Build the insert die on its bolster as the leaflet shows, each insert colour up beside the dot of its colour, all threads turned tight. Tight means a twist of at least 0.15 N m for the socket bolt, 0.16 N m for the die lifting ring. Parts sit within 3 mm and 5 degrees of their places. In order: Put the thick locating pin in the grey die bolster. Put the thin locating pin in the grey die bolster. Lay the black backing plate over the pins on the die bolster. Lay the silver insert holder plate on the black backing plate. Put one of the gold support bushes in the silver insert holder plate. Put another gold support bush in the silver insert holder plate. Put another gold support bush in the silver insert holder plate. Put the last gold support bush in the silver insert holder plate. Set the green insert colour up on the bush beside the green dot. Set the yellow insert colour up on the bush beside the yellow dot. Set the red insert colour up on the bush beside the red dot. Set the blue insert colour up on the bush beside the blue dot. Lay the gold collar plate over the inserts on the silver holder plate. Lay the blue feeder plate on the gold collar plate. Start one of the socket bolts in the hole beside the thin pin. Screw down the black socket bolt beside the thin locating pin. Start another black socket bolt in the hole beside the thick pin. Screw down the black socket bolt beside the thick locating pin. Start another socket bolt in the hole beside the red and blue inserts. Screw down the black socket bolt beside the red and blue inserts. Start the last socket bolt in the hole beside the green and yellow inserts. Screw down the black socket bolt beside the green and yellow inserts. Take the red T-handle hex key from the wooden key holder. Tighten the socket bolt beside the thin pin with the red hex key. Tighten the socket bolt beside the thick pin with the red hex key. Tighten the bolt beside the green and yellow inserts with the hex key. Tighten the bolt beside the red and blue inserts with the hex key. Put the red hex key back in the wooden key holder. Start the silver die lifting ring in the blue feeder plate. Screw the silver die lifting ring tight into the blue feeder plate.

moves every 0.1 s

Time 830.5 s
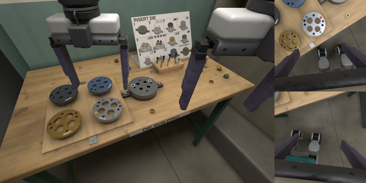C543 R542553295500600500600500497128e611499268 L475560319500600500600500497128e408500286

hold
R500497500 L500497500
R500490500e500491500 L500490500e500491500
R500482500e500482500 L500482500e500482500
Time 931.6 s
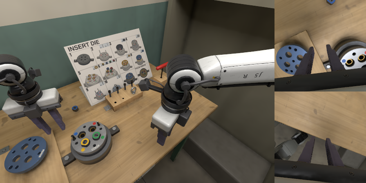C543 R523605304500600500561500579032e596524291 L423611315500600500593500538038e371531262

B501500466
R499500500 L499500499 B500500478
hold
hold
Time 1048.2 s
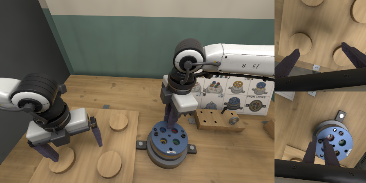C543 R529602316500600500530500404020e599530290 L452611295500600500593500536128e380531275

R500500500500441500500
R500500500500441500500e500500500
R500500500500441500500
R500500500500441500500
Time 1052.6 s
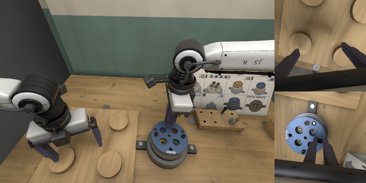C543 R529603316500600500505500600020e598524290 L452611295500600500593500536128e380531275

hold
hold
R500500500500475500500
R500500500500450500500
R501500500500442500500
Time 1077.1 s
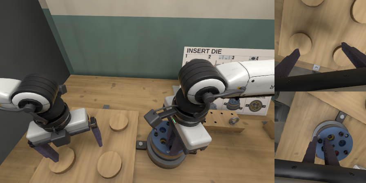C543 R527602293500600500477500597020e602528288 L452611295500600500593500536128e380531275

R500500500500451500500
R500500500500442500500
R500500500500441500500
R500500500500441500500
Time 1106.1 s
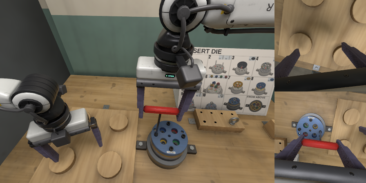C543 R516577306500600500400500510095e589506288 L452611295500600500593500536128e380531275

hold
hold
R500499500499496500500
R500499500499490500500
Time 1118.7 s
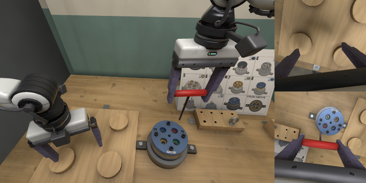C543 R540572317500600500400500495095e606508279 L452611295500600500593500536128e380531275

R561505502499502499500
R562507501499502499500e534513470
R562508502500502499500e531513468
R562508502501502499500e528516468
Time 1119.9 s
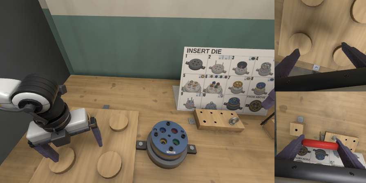C543 R622583320499600500400499504095e634527247 L452611295500600500593500536128e380531275

R558505502500502499500
R551503502500502499500
R537501502
R522500502501501499500
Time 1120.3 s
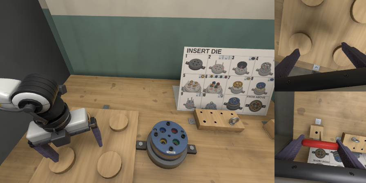C543 R644585320499600499400499507095e634528247 L452611295500600500593500536128e380531275

R510500502
hold
hold
R499500501
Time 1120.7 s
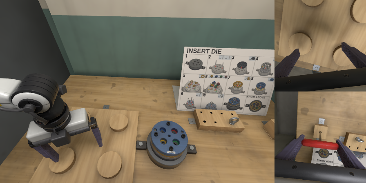C543 R647585321500600500400500507095e634528247 L452611295500600500593500536128e380531275

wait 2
R499500501
R499500502
R500502503
R500505502
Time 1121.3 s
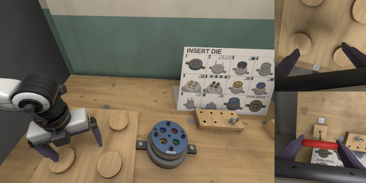C543 R647585321500600500400500507095e634528248 L452611295500600500593500536128e380531275

R500510501e500499500
R500516500
R500520500
R500523500
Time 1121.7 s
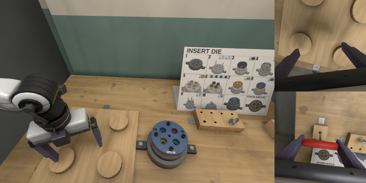C543 R647592322500600500400500507095e634529248 L452611295500600500593500536128e380531275

R500523500
R500520500
R500514500
R500508499
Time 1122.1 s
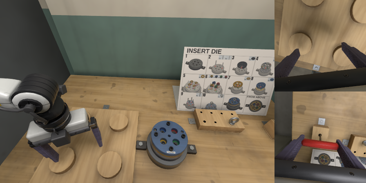C543 R646600322500600500400500507095e634531248 L452611295500600500593500536128e380531275

R500503500
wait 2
R500500500500500500525
R500499500
hold
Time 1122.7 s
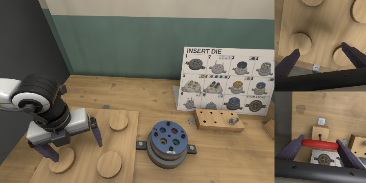C543 R646601322500600500400500507095e634531248 L452611295500600500593500536128e380531275

hold
hold
hold
hold
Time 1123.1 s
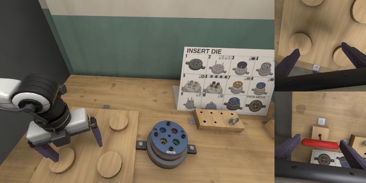C543 R646601322500600500400500507120e634531248 L452611295500600500593500536128e380531275

hold
hold
R500492500
R500483500500500500460
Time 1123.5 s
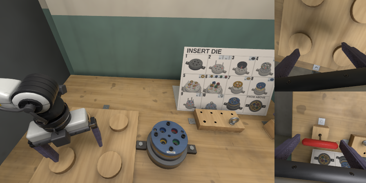C543 R646599322500600500400500507120e634531247 L452611295500600500593500536128e380531275

R500471500500500500460
R499465500500499500460
R492471501500492500460
R483483503500484500490
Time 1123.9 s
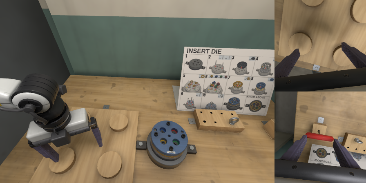C543 R644586322500600501400500499080e634528248 L452611295500600500593500536128e380531275

R469493505500471500460e498493503
R456498506499459500460
R449501506500452500460
R446505507500449500460
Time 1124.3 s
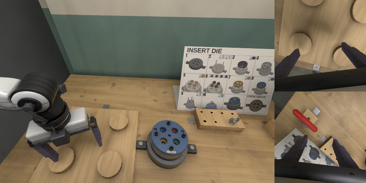C543 R625585324501600500420501440065e633526249 L452610295500600500593500536128e380531275

R446514507500448500460
R447524507499449501472
R454533506499456501500
R463537505500466501500
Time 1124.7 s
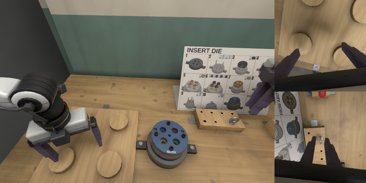C543 R604596327501600500479500402026e630527256 L452610295500600500593500536128e380531275

R478529503501479501500e496504510
R490518502500490501500
R498508501
R500503500
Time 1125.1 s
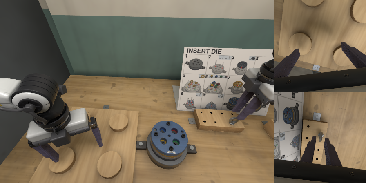C543 R599604328500600500493500400026e629529259 L452611295500600500593500536128e380531275

hold
hold
R500500500
R500501500
R501505499
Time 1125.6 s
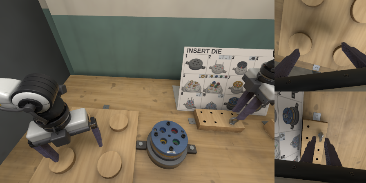C543 R599604328500600500493500400026e629529259 L452611295500600500593500536128e380531275

R501511498
R500517498
R500521500501500500500
R500519500
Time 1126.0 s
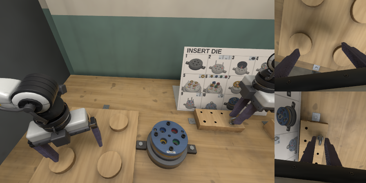C543 R599612327500600500493500400026e629531259 L452611295500600500593500536128e380531275

R500513500500500500474
R500507500
R500503500
hold
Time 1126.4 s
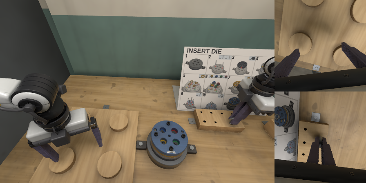C543 R599615327500600500493500400008e629533260 L452611295500600500593500536128e380531275

hold
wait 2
R500493500
R499484500500499500500
R496470499500495500500
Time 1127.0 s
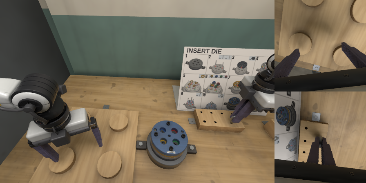C543 R599611327500600500493500400008e629532259 L452611295500600500593500536128e380531275

R490460497500489500500
R478457493500477500500e498485500
R466461490500464500500e495484505
R459472487499455500500e493487509
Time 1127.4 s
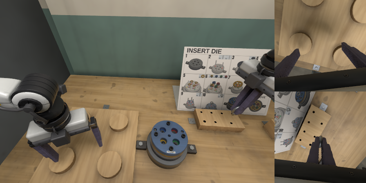C543 R588592324500600501535501407008e628526259 L452611295500600500593500536128e380531275

R455485486499451500500e491491513
R453495486500450500500e490495515
R453498486500450500500e488497518
R453500486499449500500e486496520
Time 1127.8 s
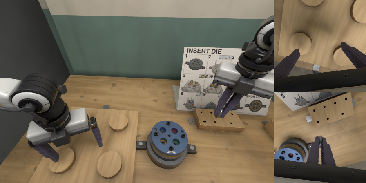C543 R567590317501600500590500457008e624523266 L452611295500600500593500536128e380531275

R453500486499449501500e483495521
R453500486500449501500e481496522
R453500486500449501500e478497524
R453500486500450500500e475497525
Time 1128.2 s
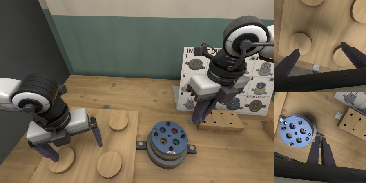C543 R547590311500600500594500533008e615521276 L452611295500600500593500536128e380531275

R454501486500451500500e472498525
R458504487500454501500e473500522
R464509489499460501500
R476512492500473501500
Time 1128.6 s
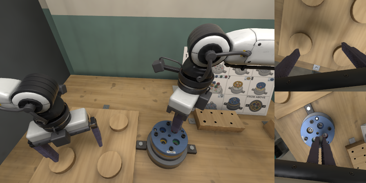C543 R530593306500600499556500583008e603521286 L452611295500600500593500536128e380531275

R487512496500486501500
R495508499500495500500
R499503500500499500500
hold
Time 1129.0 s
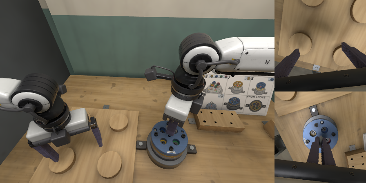C543 R528596305500600500549500587008e601523288 L452611295500600500593500536128e380531275

hold
hold
R500500501500497500500
R500500501500494500500
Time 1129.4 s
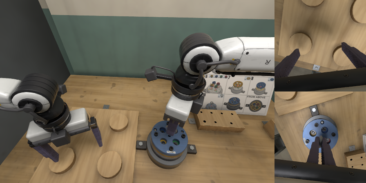C543 R528596305500600500546500589008e601523288 L452611295500600500593500536128e380531275

R500501500500492500500
R501503500500492500500
R501506500
R500508500500498500500
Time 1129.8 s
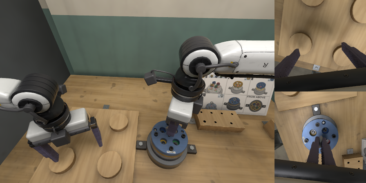C543 R528598305500600500538501592008e601525288 L452611295500600500593500536128e380531275

R500507500
R500506500
hold
hold
hold
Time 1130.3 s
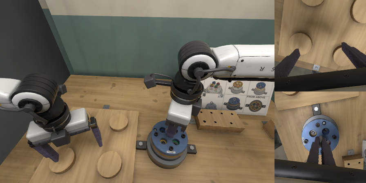C543 R528599305500600500537500593008e601526288 L452611295500600500593500536128e380531275

R500502500500525500500
R500502500500550500500e500494499
R500502501500559500500
R500502501500560500500
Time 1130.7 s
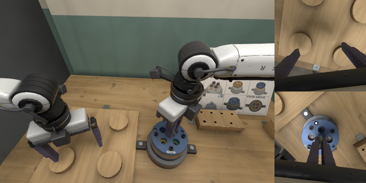C543 R528599305500600500582500557008e601524288 L452611295500600500593500536128e380531275

R500502501500560500500
R500502501500560500500e499493499
R501502501500560500500
R501502501500560500500
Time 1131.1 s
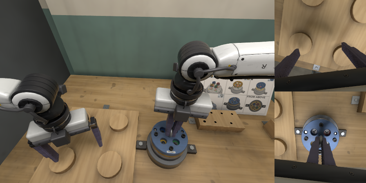C543 R528599305500600500596500472008e600521288 L452611295500600500593500536128e380531275

R501502501500561500500
R501502501500561500500e498493499
R501502501500560500500
R501502500500560500500
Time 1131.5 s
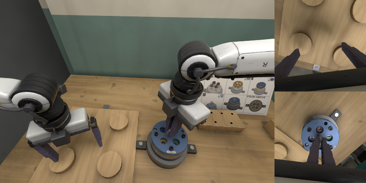C543 R528599305500600500538500407008e600519288 L452611295500600500593500536128e380531275

R501502500500560500500e499493499
R502502500500560500500
R502502500500560500500
R501502500500560500500e498492498
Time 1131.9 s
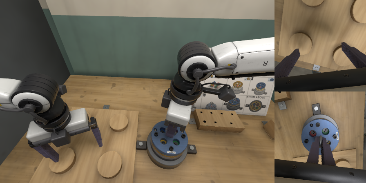C543 R528599305500600500452500412008e599517287 L452611295500600500593500536128e380531275

R501502500500560500500
R501502499500561500500
R501502499500561500500e498491498
R501502499500560500500
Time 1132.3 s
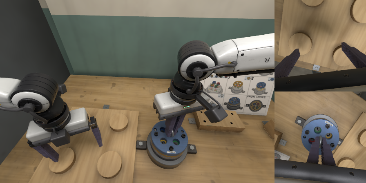C543 R528599305500600500401500483008e598512286 L452611295500600500593500536128e380531275

R501502499500560500500
R501502499500560500500e496490498
R500502499500560500500
R500502499500560500500
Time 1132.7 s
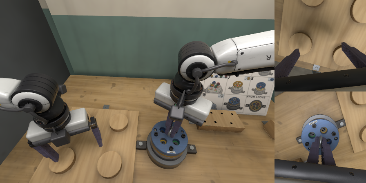C543 R528599305500600500425500566008e596508285 L452611295500600500593500536128e380531275

R500502499500560500500
R500502500500556500535e494490498
R500502500500535500500
R500502500500513500500
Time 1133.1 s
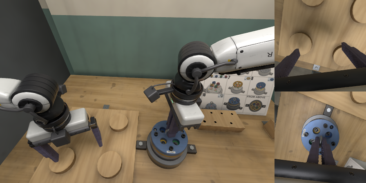C543 R528599305500600500489500599008e595505285 L452611295500600500593500536128e380531275

hold
hold
hold
hold
hold
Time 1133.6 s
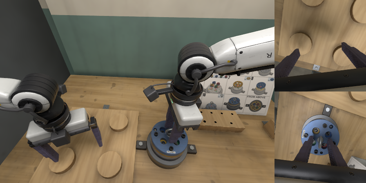C543 R528600305500600500491500600043e595505285 L452611295500600500593500536128e380531275

R500500500500476500500
R500500500500451500500
R500500500500442500500e504509502
R500500500500441500500
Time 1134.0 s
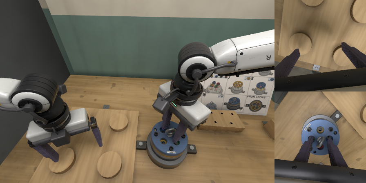C543 R528600305500600500438500579043e596508285 L452611295500600500593500536128e380531275

R500500500500441500500
R500500500500441500500
R501500500500441500500e503509502
R500500500500441500500
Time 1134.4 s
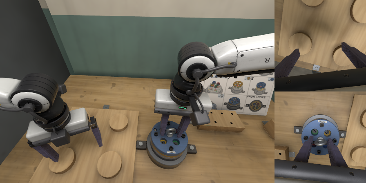C543 R528600305500600500400500501043e598512286 L452611295500600500593500536128e380531275

R500500500500441500500
R500500500500441500500e502506501
R500500500500441500500
R500500500500441500500
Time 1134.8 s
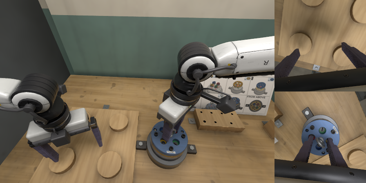C543 R528600305500600500436500423043e599516287 L452611295500600500593500536128e380531275

R500500500500441500500
R500500500500441500500e501505501
R499500500500441500500
R500500500500441500500
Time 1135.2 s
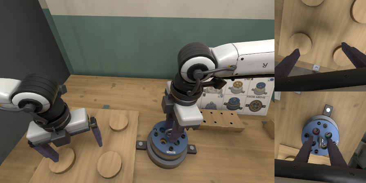C543 R528600305500600500520500402043e600519287 L452611295500600500593500536128e380531275

R500500500500441500500
R500500500500441500500e499504501
R500500500500442500500
R500500500500442500500
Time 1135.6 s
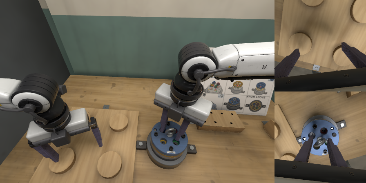C543 R528600305500600500589501454043e600521288 L452611295500600500593500536128e380531275

R500500500500441500500
R500500500500441499500e500503501
R500500500500441499500
R500500500500441500500
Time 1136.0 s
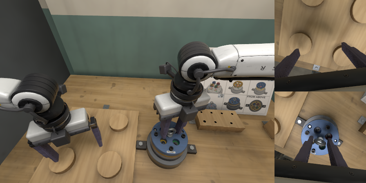C543 R528599305500600500592500540043e600524288 L452611295500600500593500536128e380531275

R500500500500441500500e502504500
R500500500500445500460
R500500500500466500460
R500500500500488500460
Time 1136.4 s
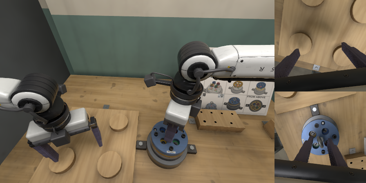C543 R528599305500600500541500591043e601526288 L452611295500600500593500536128e380531275

hold
R500500500500500500461
hold
hold
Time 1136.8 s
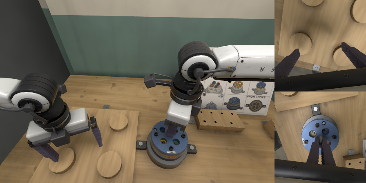C543 R528599305500600500540500592008e601526288 L452611295500600500593500536128e380531275

hold
R500500500500504500500
R500500500500525500500
R500500500500547500500e500494499
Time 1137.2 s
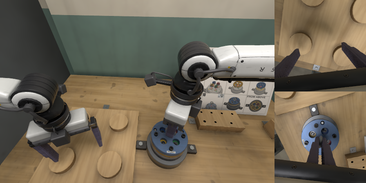C543 R528599305500600500546500589008e601526288 L452611295500600500593500536128e380531275

R500500500500557500500
R500500500500559500500
R500500501500559500500e500493499
R500500501500559500500
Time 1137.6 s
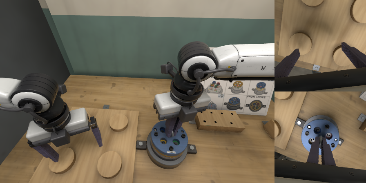C543 R528600305500600500599500513008e600523288 L452611295500600500593500536128e380531275

R501500501500559500500
R501500501500560500500
R501500501500560500500e499493499
R501500500500559500500
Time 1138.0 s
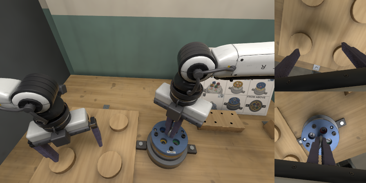C543 R528600305500600500572500431008e600521288 L452611295500600500593500536128e380531275

R501500500500559500500
R501500500500559500500e500493498
R501500500500559500500
R501500500500560500500
